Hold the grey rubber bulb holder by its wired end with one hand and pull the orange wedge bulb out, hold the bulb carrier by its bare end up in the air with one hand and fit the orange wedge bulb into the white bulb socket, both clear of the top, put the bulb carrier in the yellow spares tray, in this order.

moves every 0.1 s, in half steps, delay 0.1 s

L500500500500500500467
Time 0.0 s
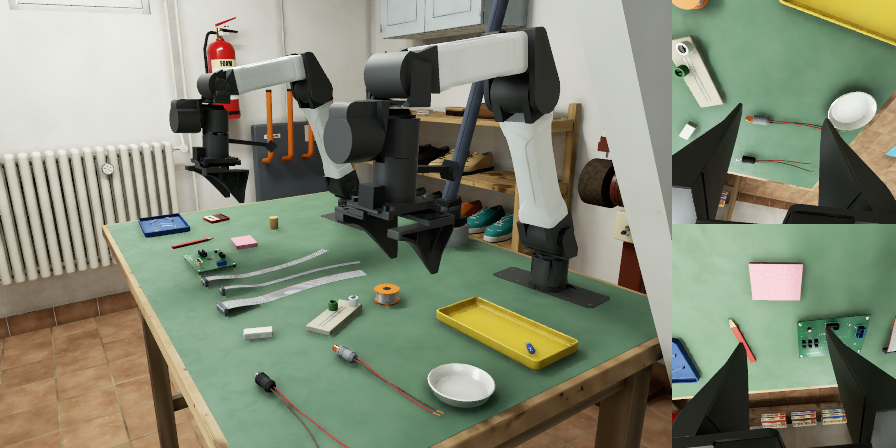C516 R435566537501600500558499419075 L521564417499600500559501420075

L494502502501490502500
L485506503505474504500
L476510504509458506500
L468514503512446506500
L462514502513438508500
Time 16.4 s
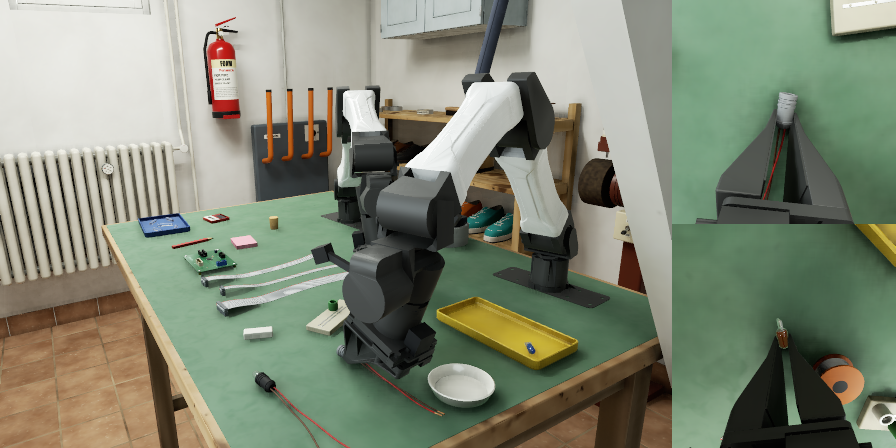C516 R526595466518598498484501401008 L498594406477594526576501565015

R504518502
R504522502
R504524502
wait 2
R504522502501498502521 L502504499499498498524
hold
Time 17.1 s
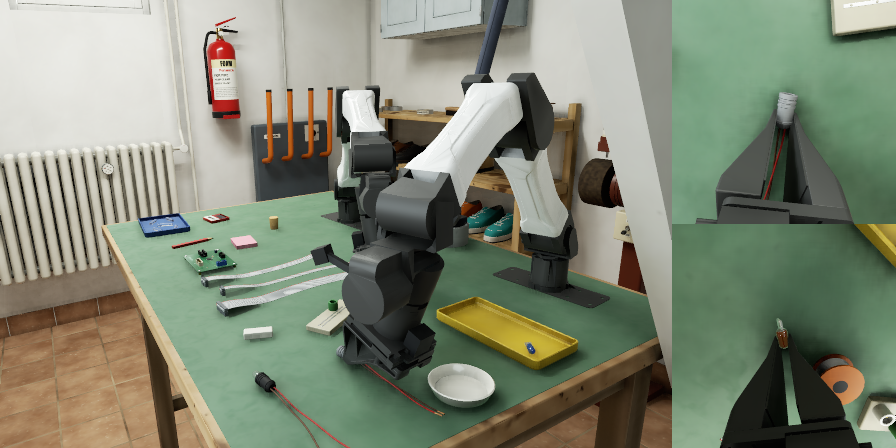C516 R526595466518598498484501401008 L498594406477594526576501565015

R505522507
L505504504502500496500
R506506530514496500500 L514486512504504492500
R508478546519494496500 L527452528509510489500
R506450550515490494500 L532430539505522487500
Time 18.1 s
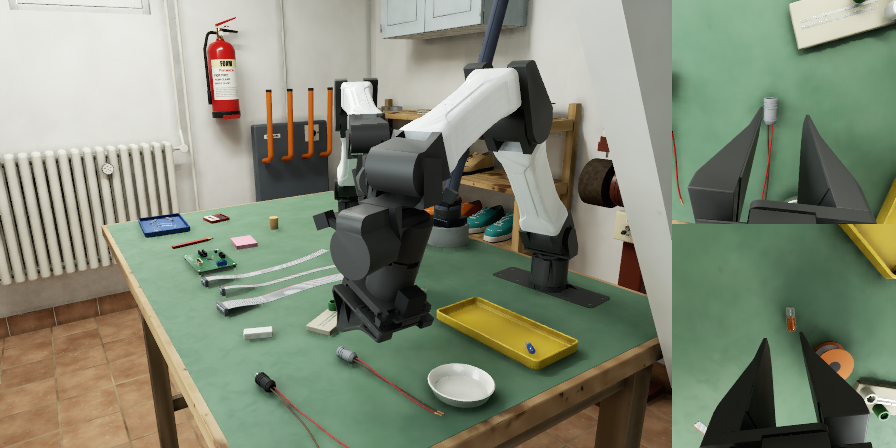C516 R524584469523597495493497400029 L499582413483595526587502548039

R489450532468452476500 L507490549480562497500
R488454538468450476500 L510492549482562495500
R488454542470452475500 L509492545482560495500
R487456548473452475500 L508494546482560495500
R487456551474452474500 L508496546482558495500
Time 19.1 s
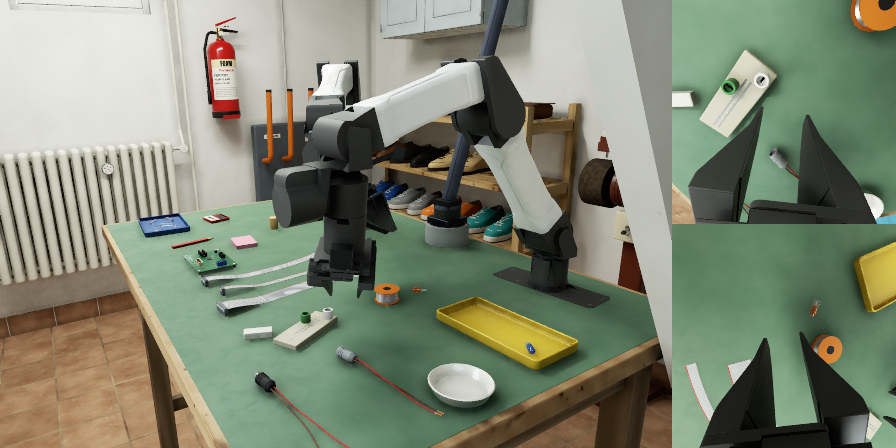C516 R516571483549586487532468411029 L497580431499599514599503484039

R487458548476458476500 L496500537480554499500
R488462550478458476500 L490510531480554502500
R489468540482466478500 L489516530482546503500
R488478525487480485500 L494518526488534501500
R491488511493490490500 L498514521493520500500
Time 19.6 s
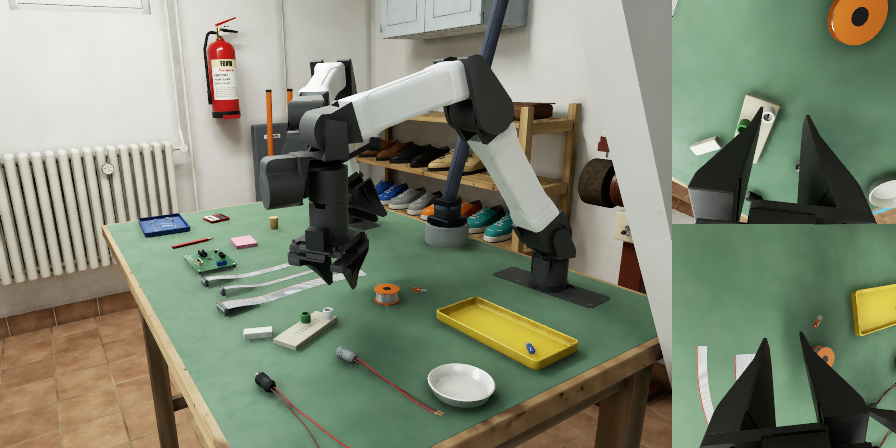C516 R512565491562578489547452425029 L496581441502600504588500452039

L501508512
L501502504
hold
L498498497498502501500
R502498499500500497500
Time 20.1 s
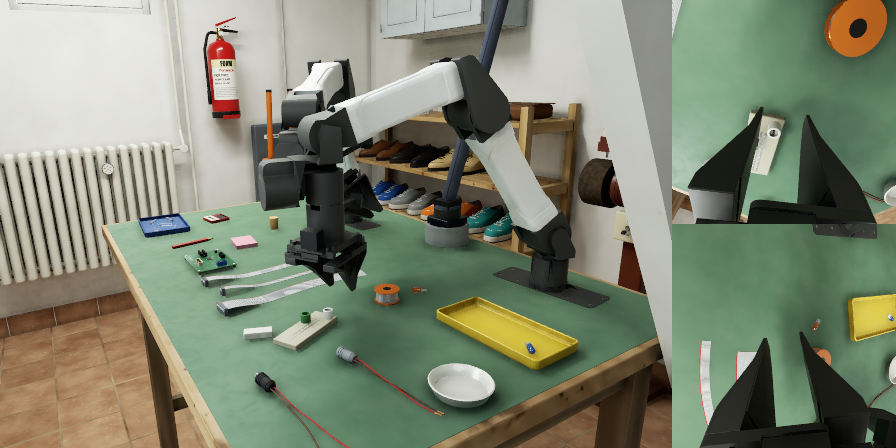C516 R511564492564576489547450427029 L496583443503600502585498447039

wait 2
L495502479499508496525
R503498500 L488506462499514491500
L471514445500514493500
L461522437497514495500
L453538443496510501500
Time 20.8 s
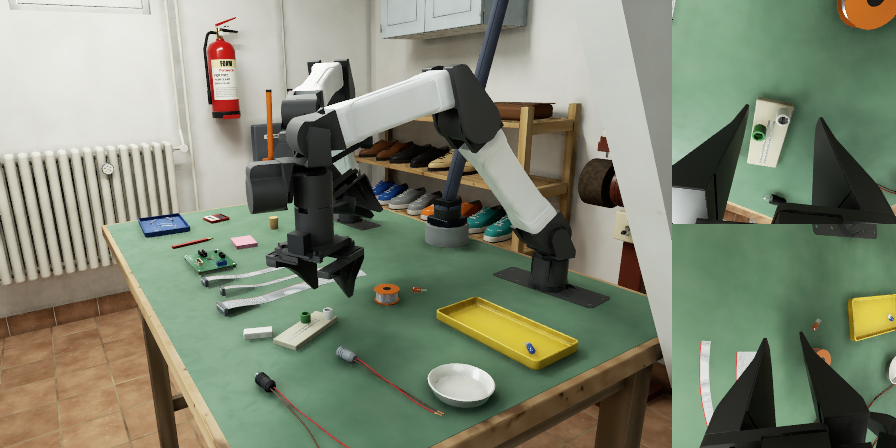C516 R511564492564576490547450427029 L491584436503600502583498444064

L453552455495506506500
L465558471
L476554483
L487540492497502502500
L499528496499500498500
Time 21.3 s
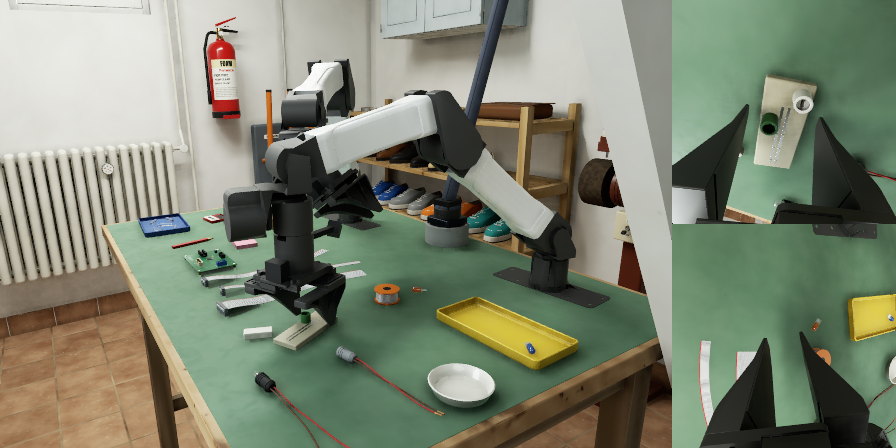C516 R511564492564576490547450427029 L485593431502600500582499442064

L506518498
hold
hold
hold
R501496494492498496500 L500506497499502498460
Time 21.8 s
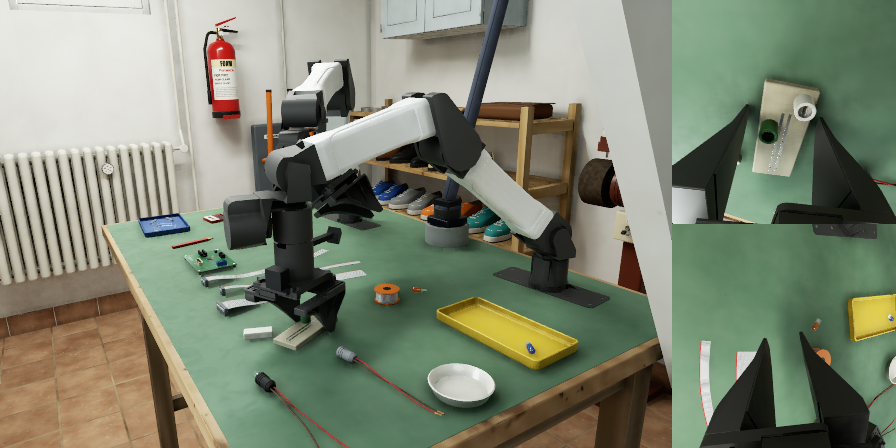C516 R511564492564576490547450427029 L485594432503600501582498442063

R500492493485494496500 L500506497499502498460
R499490491481492494500 L499506498500500500460
R500486493480492492500 L499506498500500500490
R500484493479490491500 L499506498500500500490
R501484494479490491500 L499500498500502500490
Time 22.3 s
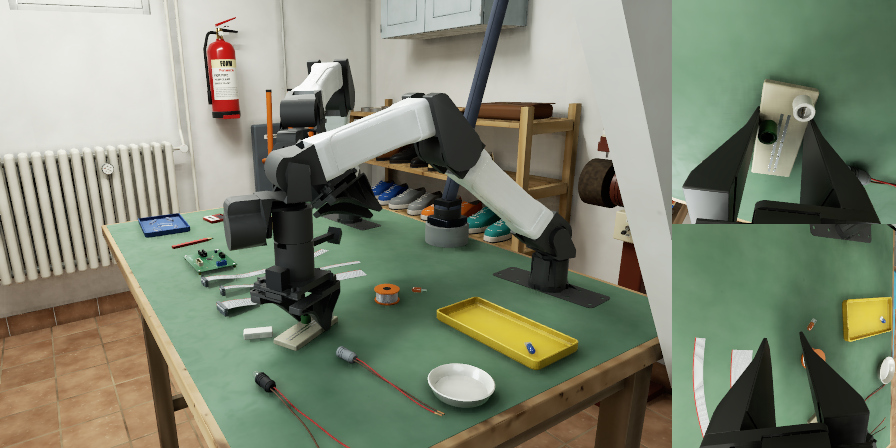C516 R511563491566574487548445432029 L486594432503600500582498442043

R501484494479490491500 L502476503502508506500
R501484494479492491500 L504448509502514513500
R501484494479492491500 L508430511499526523500
R500484493479492491500 L510426515496536530500
R500484493479492491500 L523442518494546533500
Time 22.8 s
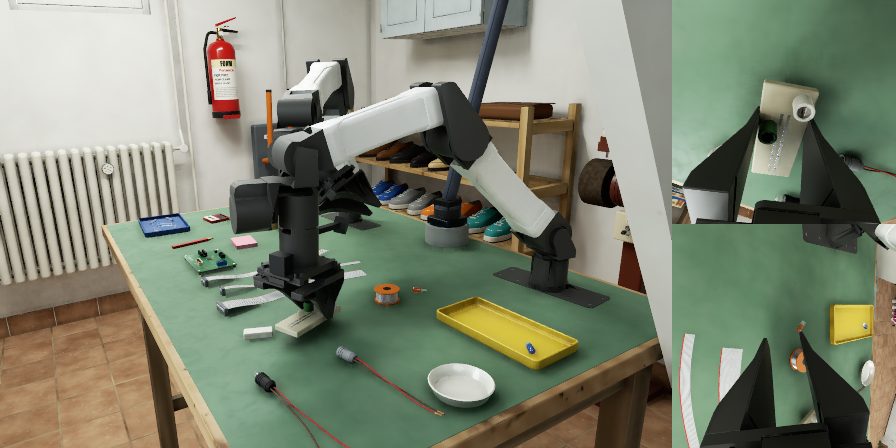C516 R510561491570570483548437439029 L488586433497600500577502436043

R500484493479490491500 L533456526494552533500
R500486493479490491500 L545466532495558535500
R501486492480490489500 L553470536495560535500
R501486492480492489500 L559474539497562534500
R503486490480492489500 L564476543496564532500
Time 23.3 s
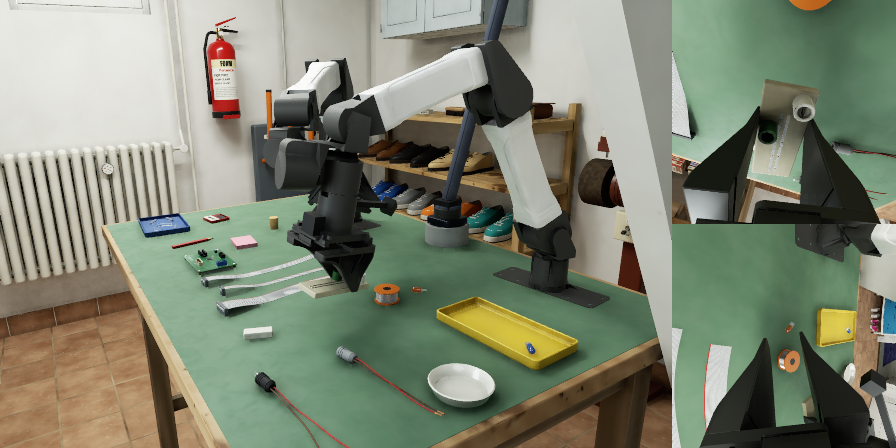C516 R510560490573565480548429448029 L500579440482598501555511417043

R502488489480492489500 L567478546497564531500
R504488485480492489500 L566478549497564531500
R505488482480492489500 L566480549498562528500
R508488480481492491500 L566480552498562528500
R510490476483494493500 L565482554500560527500
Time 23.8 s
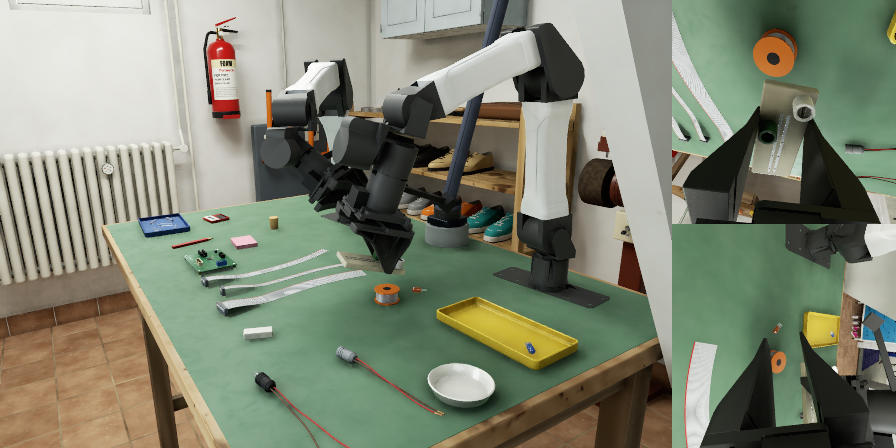C516 R510558488577560477547424456029 L514576448470595508525515404043

R510490473484494492500 L565484557500558527500
R510492473 L559486563500556527500
R510494473493498493500 L554486570498554526500
R511494478494498495500 L547486577500554524500
R511496480 L542488581500550524500
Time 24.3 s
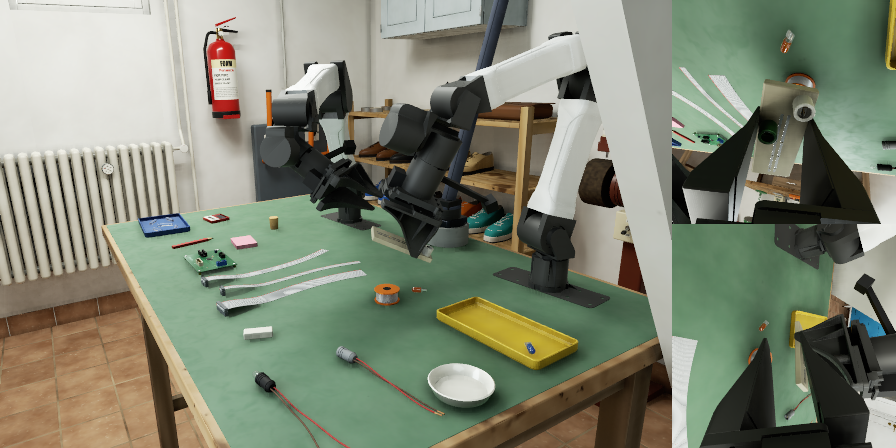C516 R512557484579556476546420462029 L528573460460590519488515402043

R510496483497500495500 L539490580499548523500
R508496484497500495500 L538494578501544522500
R507496485 L530494567500536517500
R505496487 L522496553499528513500
R505498489498500497500 L511498534
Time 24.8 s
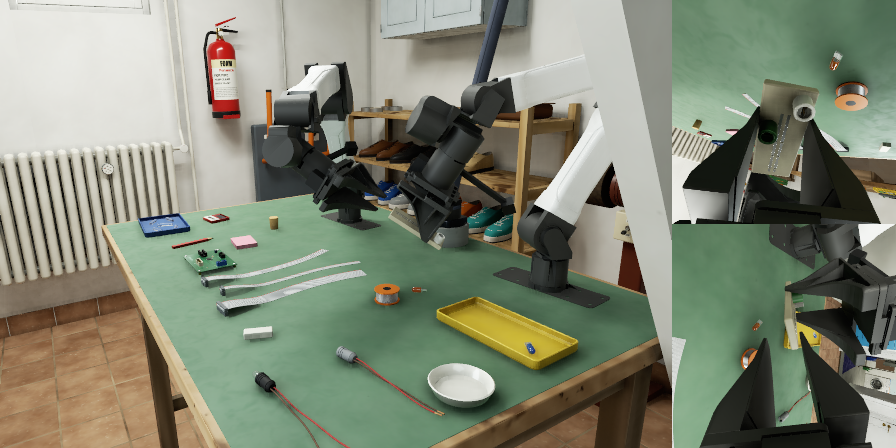C516 R513557482580555475546419464029 L536572474456585529462512408043

hold
L499500506
hold
R505498494
R522500487499502491500
R542506476498504490500
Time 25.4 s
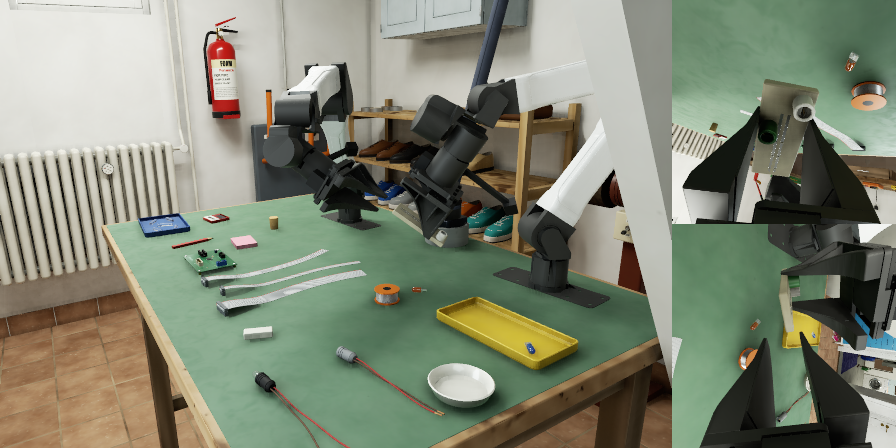C516 R514557481580555475545418465029 L537572476456584531458511410043

R552520473499504491500
R554528472499504496500
R549528468
R544524469496504501500
R538520481496502501500
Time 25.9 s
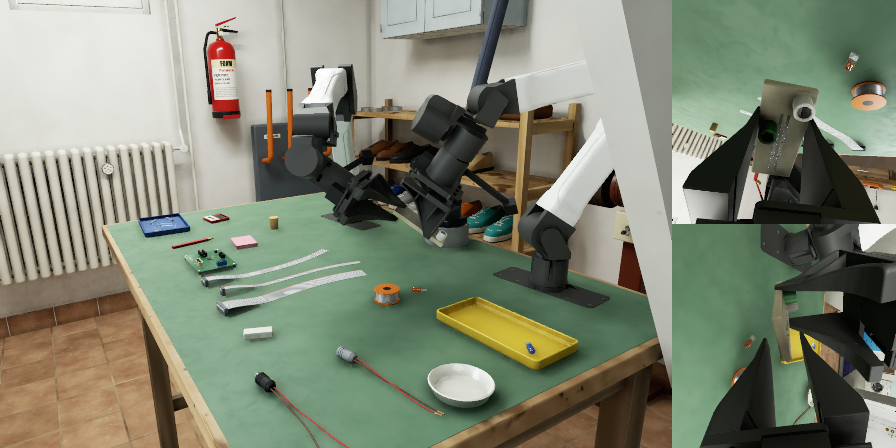C516 R523562479582553476543417463029 L537572476456584531458511410043

R529518496500500500500
R517512503
R508504501501500502500
hold
hold
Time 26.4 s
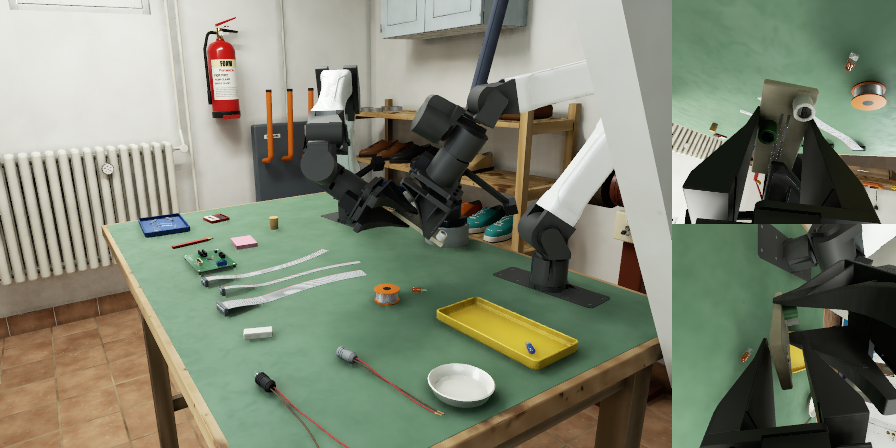C516 R527564479582552477542417463029 L537572476456584531458511410043

R499498498500502503470
hold
hold
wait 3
L496498501501500502517
hold
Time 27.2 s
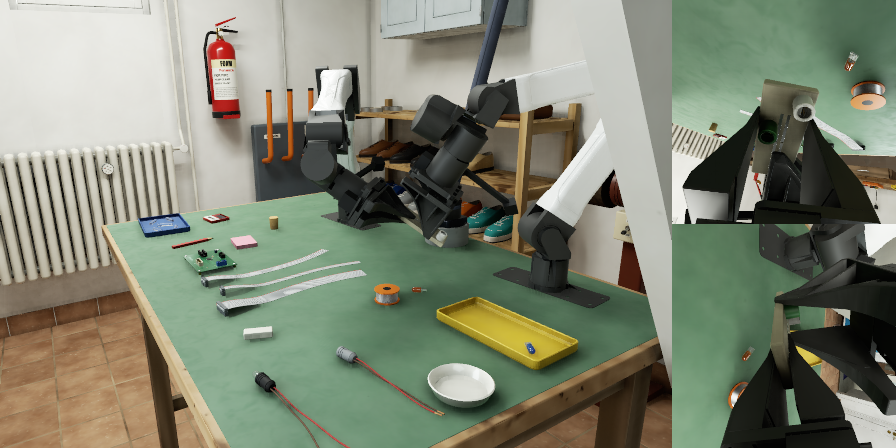C516 R527565479581553477543418462008 L537572476456584531458511410043

hold
hold
L519488496501504494500
L561472486502510482500
L585456465496512471500
L591448438490508465500
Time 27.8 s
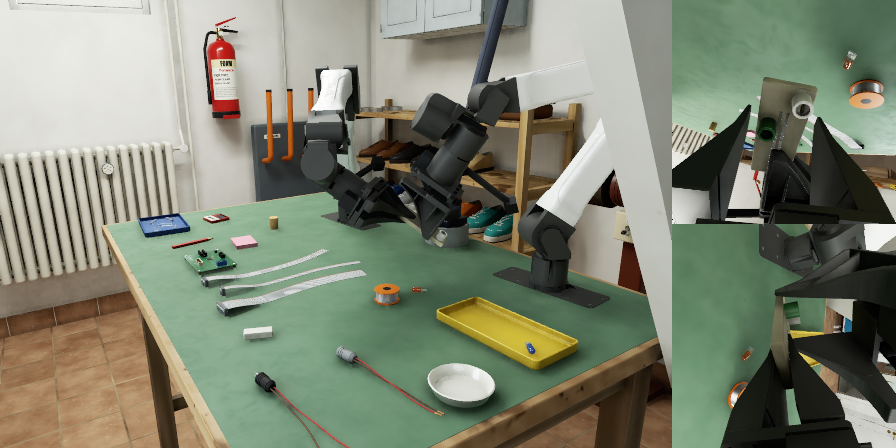C516 R527565479581553477543418462008 L538569474456585530458511410060

R494484499492504496500 L577458421483500458500
R482462503479510488500 L552476417479490456500
R468438520468518483500 L520498427476482456500
R453418541461526476500 L486516442473476458500
R446406552459530473500 L465530461470474457500
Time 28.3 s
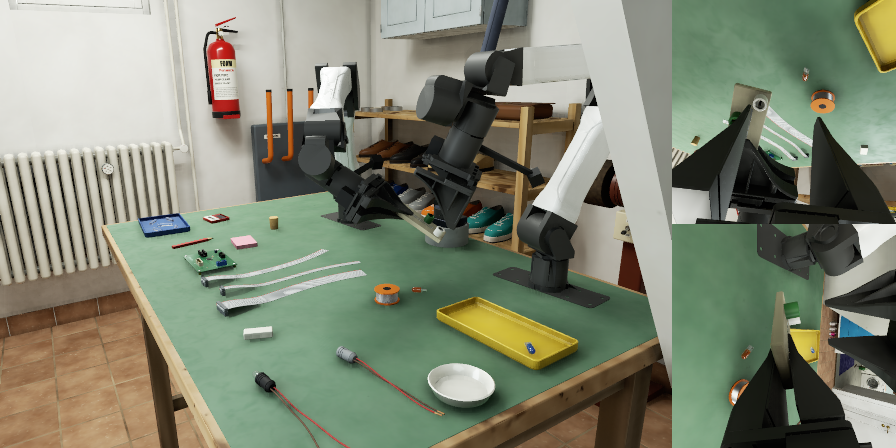C516 R524561482581549470539415465008 L545563461474594521465511407060

R447404557459530473500 L456538482472474456500
R449406556462528473500 L452546497473476455500
R449412560464526476500 L453550506475478454500
R452414561467524477500 L446560511476480458500
R455416558468520476500 L434574510477480467500
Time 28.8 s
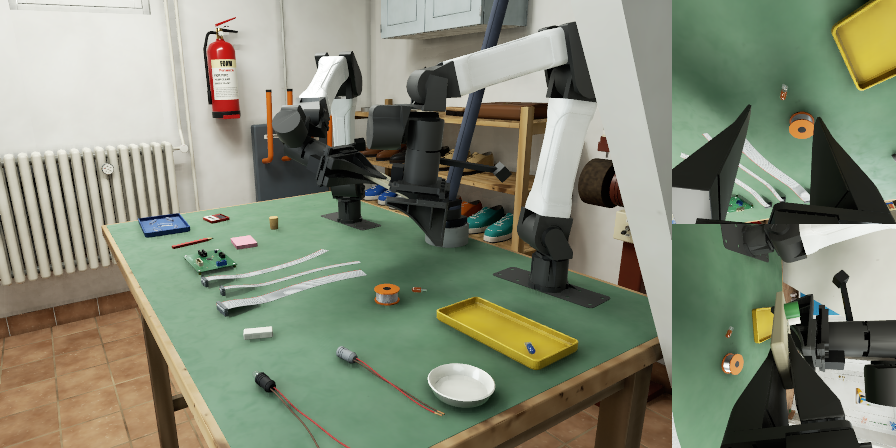C516 R513547495578531445521405477008 L537571460502600506476506403060

R463430548473516480500 L438578509480486475500
R472454540482514485500 L457570508486492480500
R484476529490510492500 L476552507492498486500
R492488520
hold
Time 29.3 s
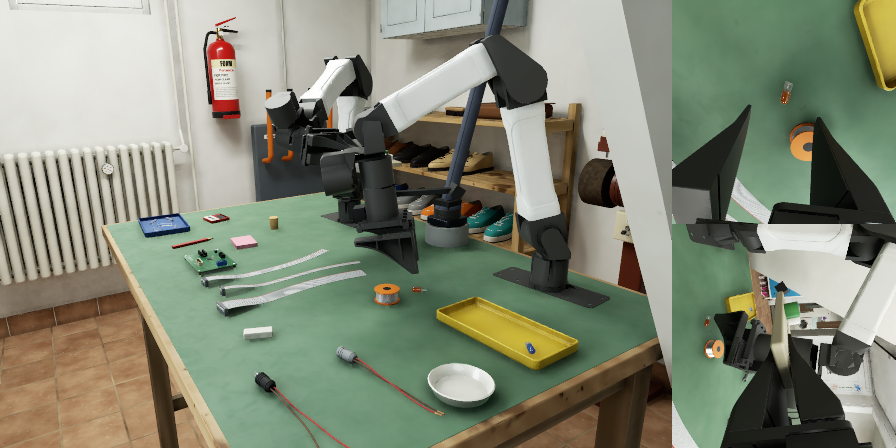C516 R507539504572517433511402486008 L529583462520598498481502402060

R501494504
hold
L491514494497502507464
L479538491495508518500
L476556487495512521500
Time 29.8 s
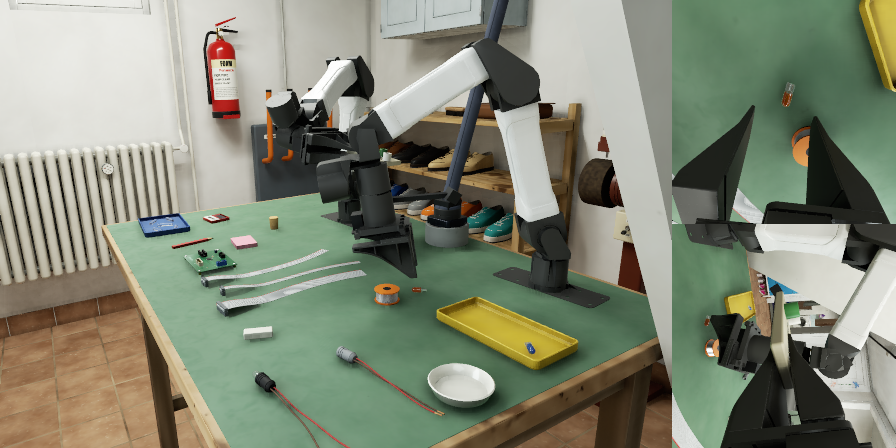C516 R507539504572517432510402486008 L529585462520598498481502402032

L483558490495510518500
L488550494495508511500
L499534496498504504500
L504522499499502498500
L506512498
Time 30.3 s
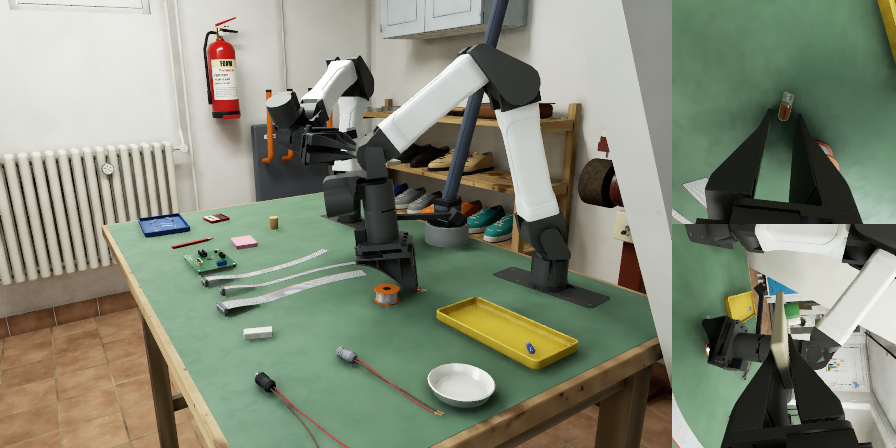C516 R507539504572517432510402486008 L530593462516599496478500403024

L503506498499502498500
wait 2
L502504499499502498497
hold
L502504496497502500497
hold
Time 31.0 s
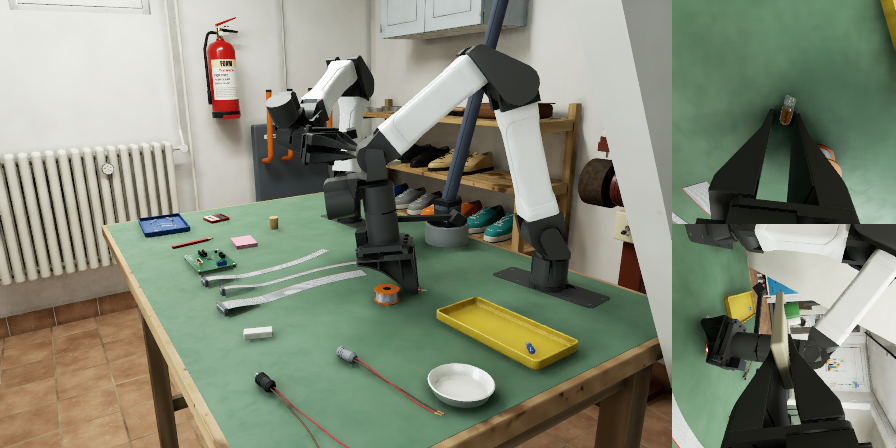C516 R507539504572517432510402486008 L530594462517599497478501403018

L501504494497502500497
hold
L500504493497502500497
hold
L501504494497502500497
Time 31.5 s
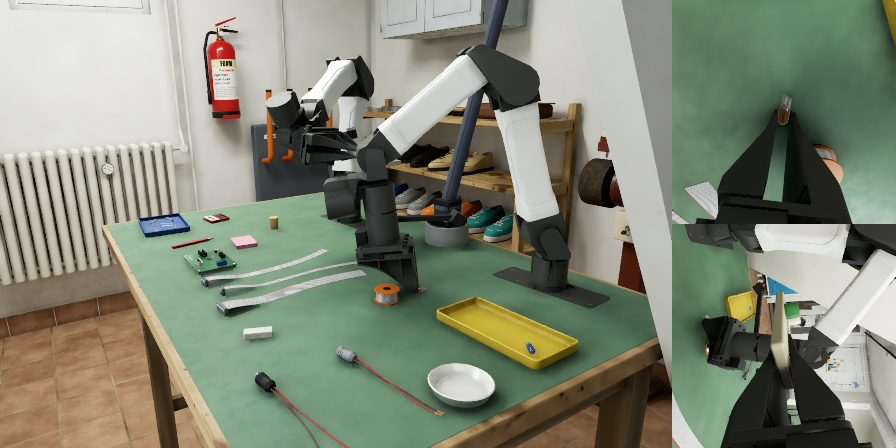C516 R507539504572517432510402486008 L530594462516599497478501403013

hold
L501504494497502500497
hold
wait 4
L524466496498502490497
L541432496499502481500
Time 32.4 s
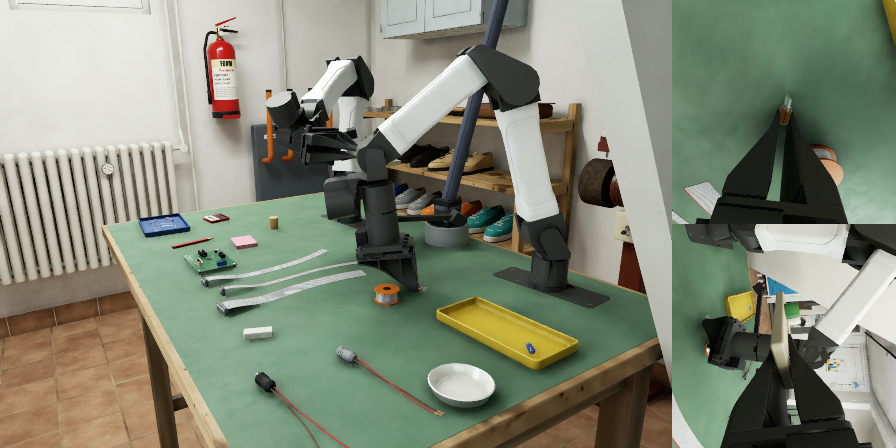C516 R507539504572517432510402486008 L530594462517599497478501403009

L527420496499500488500
L505432497500500500500
L497458495500502503500
hold
hold
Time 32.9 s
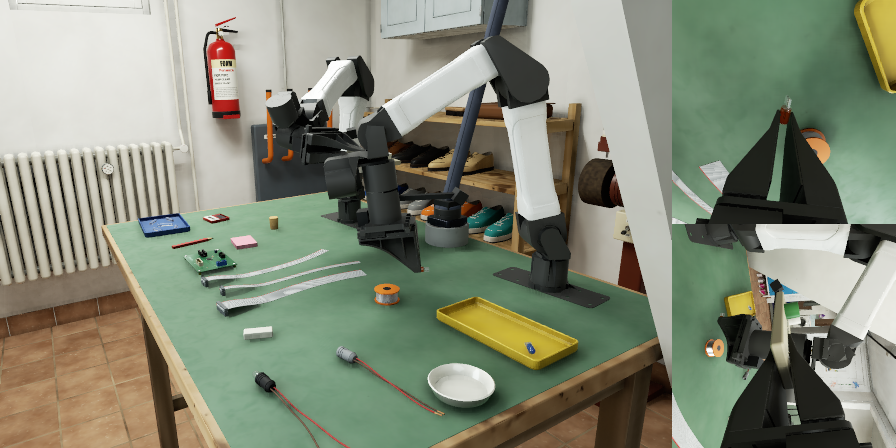C516 R507539504572517432510402486008 L530583462517599497478501402009

hold
L512468496509512509500
L523438494518520519500
L535404490525526532500
R500494497 L540386491526530538500
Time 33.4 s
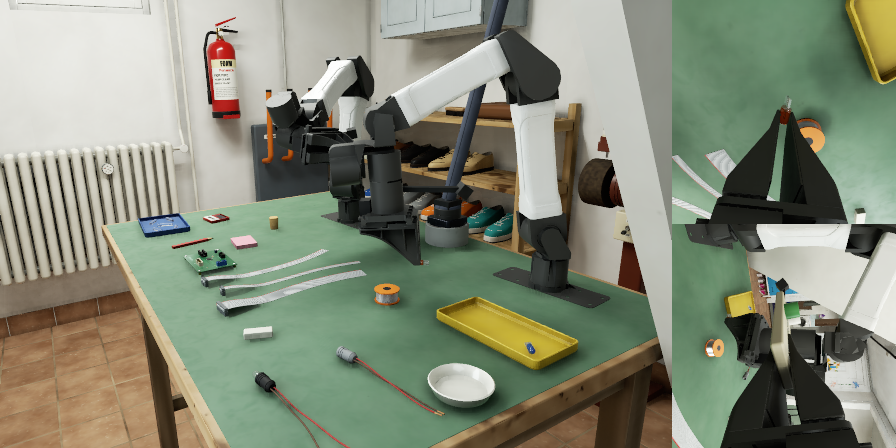C516 R507539504572517432510402486008 L531577460507600501474502404009

R493488469494508499500 L541382496528532539500
R486480439490516500500 L539384504528532539500
R485476420484520499500 L532384511527530542500
R491472414480520497500 L524386520528528544500
R500468417475520493500 L508384529528524546500
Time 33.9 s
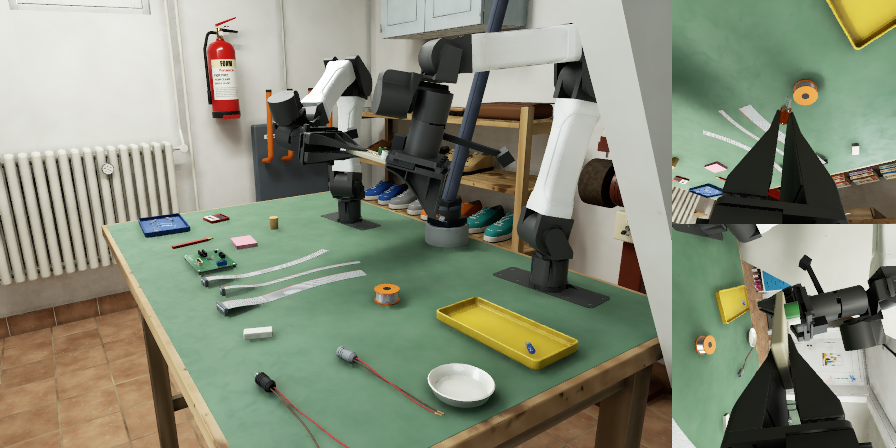C516 R506538497569514429508401488008 L536554459478597514460504409009

R509464425474518487500 L495382538528522546500
R516462435474516484500 L485382548528522546500
R520458449475512481500 L480382555525520546500
R521456463475510481500 L475384559525520546500
R522458475476508480500 L471386560525520549500
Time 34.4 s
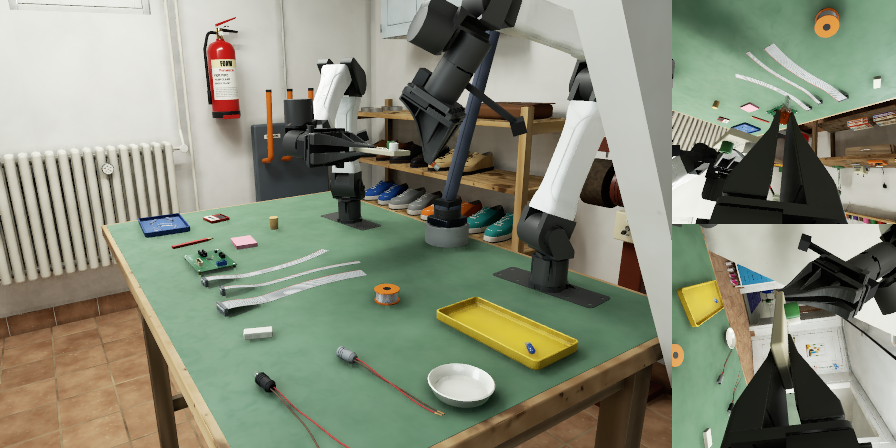C516 R510536486565501424498400497008 L533532464452583529449501414009

R520464483482504481500 L468394559523522550500
R519468489484502484500 L465400561523524550500
R515466494484502484500 L455408561520524552500
R513468498485502486500 L447418557518522553500
R509480499489502488500 L456446545514516541500
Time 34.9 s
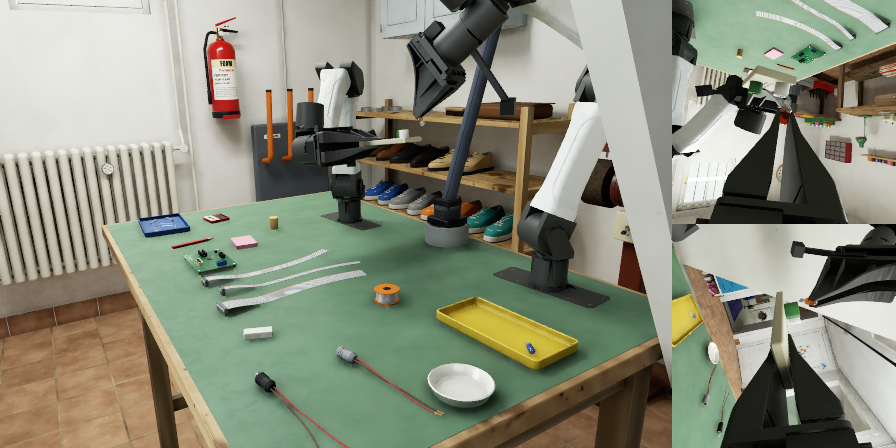C516 R514532484564489424488401504008 L528516474436563544439494421009

R507492500494502492500 L473474534510512528500
R504498499 L483490522
L492496513
R500498497499502498500
hold
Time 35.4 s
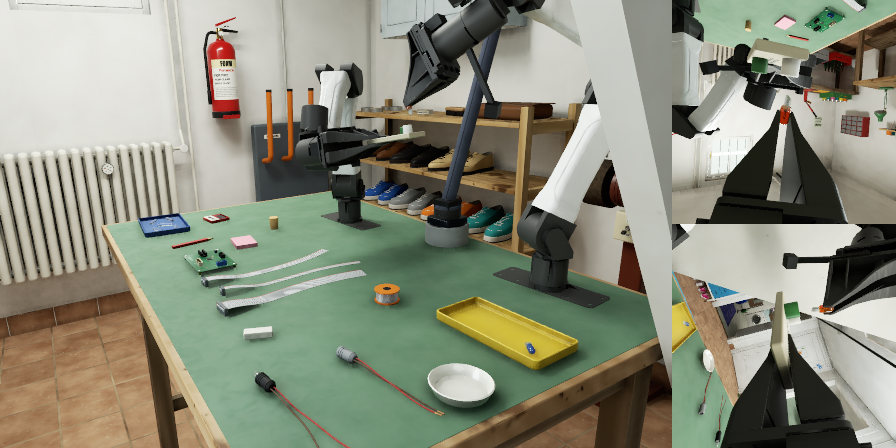C516 R515532484564486424486401506008 L525513478432555549436490423009

hold
L490496507505506511500
L484500509508508514500
L487508506506508513500
L493510505503504508500
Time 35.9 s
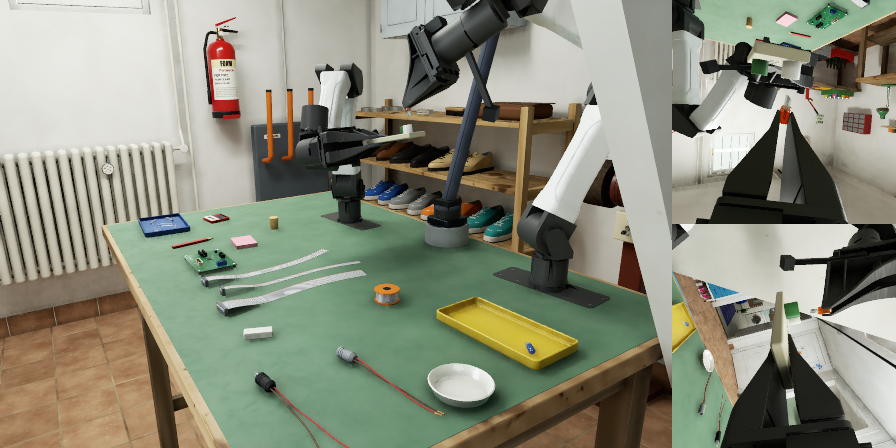C516 R515532484564486424486401506008 L524514478431552551436490424009

L497508502501502504500
hold
hold
hold
L495500496497500507500
L493502493494498509500
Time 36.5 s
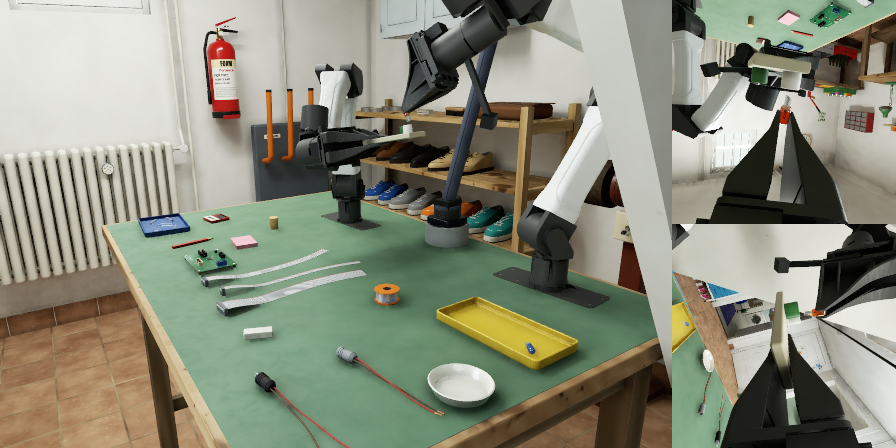C516 R515532484564486424486401506008 L524516478431551552435490424009

L497508495495500506500
R498496497 L498510497497500502500
R498492497499502498500 L499514498499500498500
R498488497496502498500 L500518500499498496500
R499486496 L498514504
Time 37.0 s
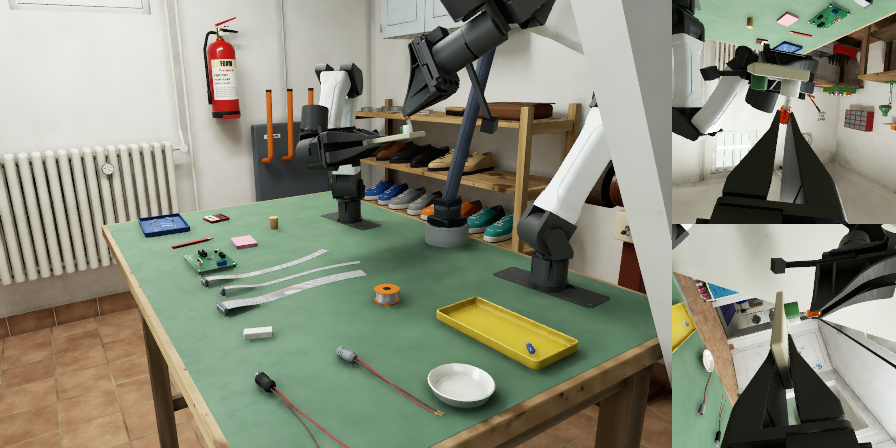C516 R515532484564486424486401506008 L524518478431551551436489424009

R498484494494504499500 L499514506502500496500
R494482492494506499500 L505512504513498501500
R489484488493508497500 L510510503526500509500
R485484486493512497500 L515508504538500515500
L516506506541502517500
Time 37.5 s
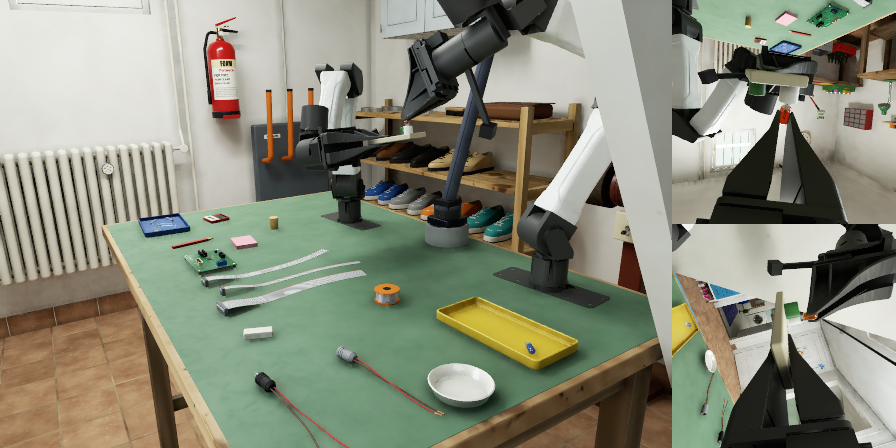C516 R515532484564487424485401504008 L524520478429548552437489423009

R501480502488502501500 L506502498529500516500
R514478512486494505500 L495502489514496512500
R515476514 L492506489
R512476511 L493510490502494499500
R502474506487500502500 L499512496502496496500
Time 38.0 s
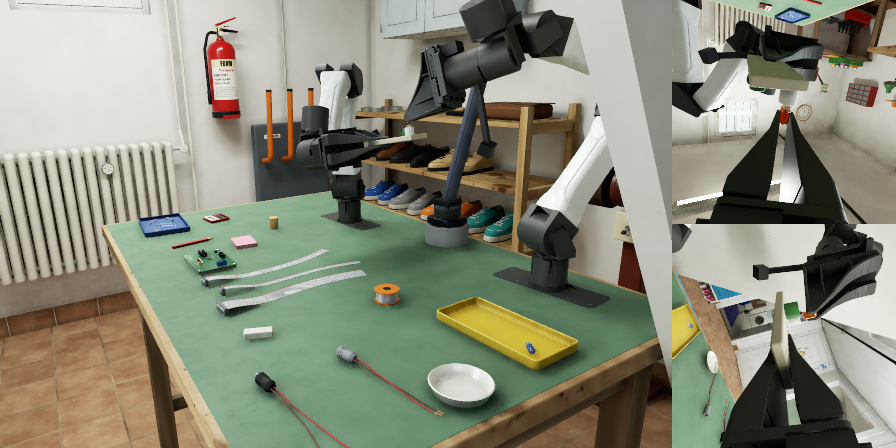C516 R516532484565487425485401504008 L524520477424531558438494422009

R494476499488504501500 L507514500503498493500
R493476497488506501500 L508514501
L508514501503498490500
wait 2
R494462499481506501500 L510528498506496484500
R493448500474508501500 L515540497508494480500
R491434504468510500500 L519552496510492473500
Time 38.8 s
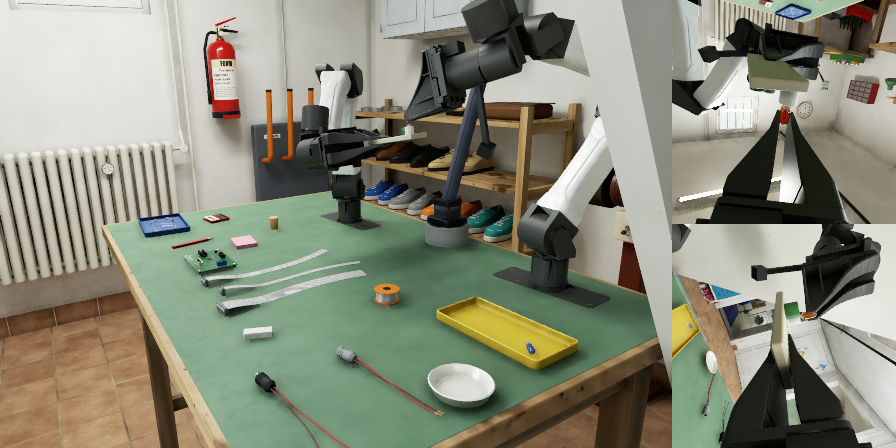C516 R515531484564487424485401505008 L524520477424530558438494422009

R491420509461510500500 L525564494512490465500
R491404511454512501500 L529574496516486460500
R492392516447512501500 L534584496518484453500
R492382520442514501500 L538590495520482445500
R493372522437514500500 L543594494518480436500
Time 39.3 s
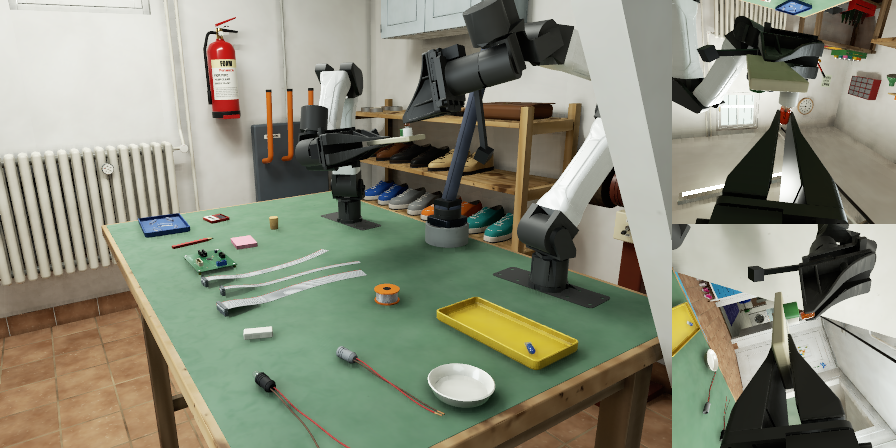C516 R515531484563486424484401505008 L523522476424528558438496421009

R494368526434514500500 L549596497511482429500
R494366526434514500500 L557598497503484427500
R495366528 L561600496496486432500
R495368528432514501500 L565602498494488443500
L562600501499488454500
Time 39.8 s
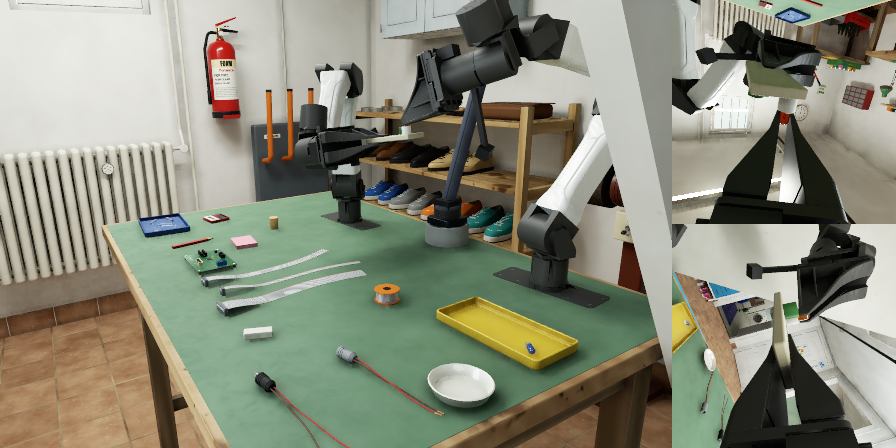C516 R514529484563485424484402507008 L523523477426533558438499421009

L558600499508486460500
L551596496520484462500
L544590493529482458500
L541588493532480448500
R494374523438514499500 L537582494531478439500
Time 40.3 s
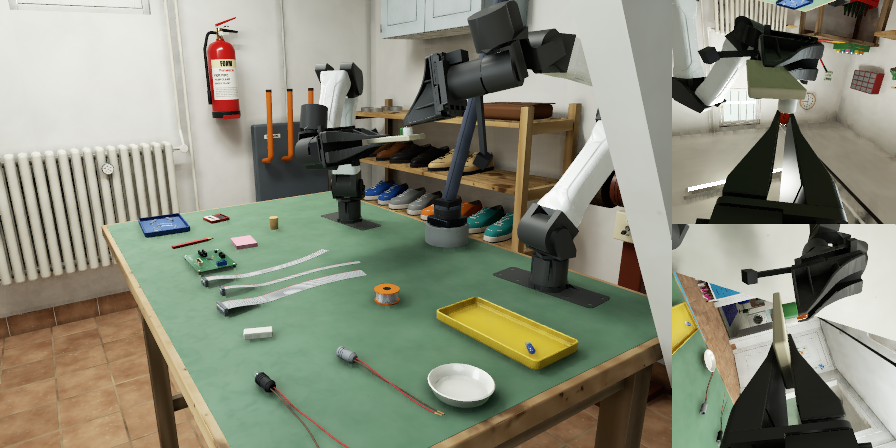C516 R515530484563485424485401507009 L524523476423524560438495422009

R494390519444512500500 L534572496518482439500
R495410513454510501500 L530558498504486443500
R496432508462510502500 L527544500496490456500
R499454506472508502500 L524532503490494472500
R501472502482506503500 L518524502491496484500
